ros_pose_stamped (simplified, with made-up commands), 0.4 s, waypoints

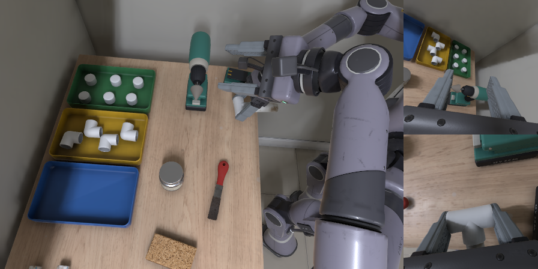R 419 214 51, 19 45 -87, 77 -62 -15, 64. L 374 363 376, 83 29 -48, 53 -69 50, 56. Camera 174 639 757, 31 -35 -88, -66 -75 6
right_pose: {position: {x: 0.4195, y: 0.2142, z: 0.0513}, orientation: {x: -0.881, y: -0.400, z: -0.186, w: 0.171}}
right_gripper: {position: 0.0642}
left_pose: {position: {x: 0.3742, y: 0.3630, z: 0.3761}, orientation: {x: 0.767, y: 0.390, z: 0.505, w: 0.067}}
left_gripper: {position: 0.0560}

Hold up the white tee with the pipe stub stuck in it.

right_pose: {position: {x: 0.4195, y: 0.2127, z: 0.0587}, orientation: {x: -0.934, y: -0.256, z: -0.157, w: 0.196}}
right_gripper: {position: 0.0543}
left_pose: {position: {x: 0.3702, y: 0.3472, z: 0.3595}, orientation: {x: 0.761, y: 0.458, z: 0.454, w: 0.071}}
